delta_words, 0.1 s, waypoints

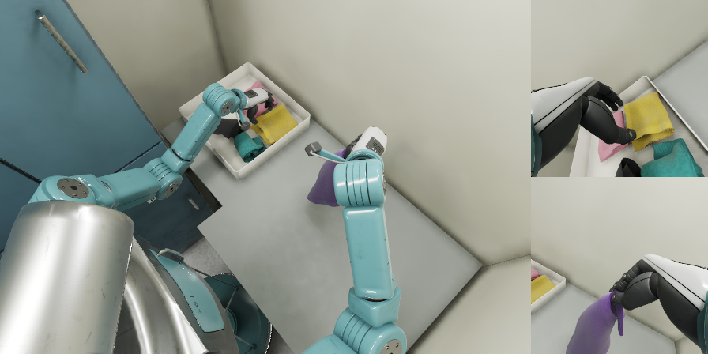R 149 583 335, -16 92 36, 74 -13 66, 0, tips 15 37 125, 22 48 125, 4 46 125. L -67 804 614, 9 99 10, -67 14 -73, 52, tips 15 -13 124, 21 -80 125, 4 -80 125. Base. Camera 1744, -6 90 43, 100 7 0

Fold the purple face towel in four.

R left 4 up 1 tipnear 2 ccw 9 tipright 1t504530486i497482490m500491494 L right 0 close 1t500500500i500499500m500498499 B501500500
